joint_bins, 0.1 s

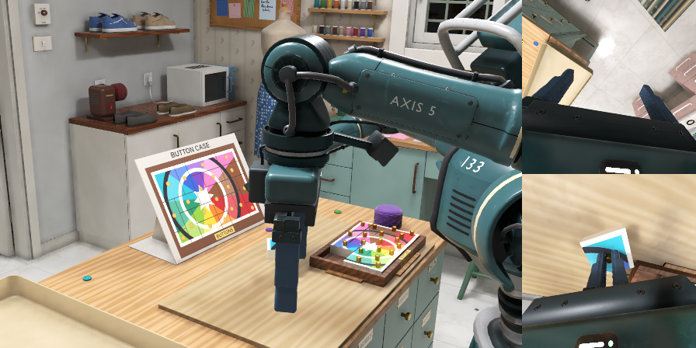R joints 98 61 -116 94 -87 71 28, 466 -361 971, 0 0 -100, 7 -100 0, 11. L joints -4 122 19 91 123 -101 11, 372 452 1290, 0 0 -100, 0 100 0, 110. Torso joints 486. Base. Camera 328 1016 1569, 13 -95 -30, -99 -15 2

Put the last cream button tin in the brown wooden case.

130 142 128 138 123 132 94 1 128 128 128 128 128 128 128 255 128 128 128 128
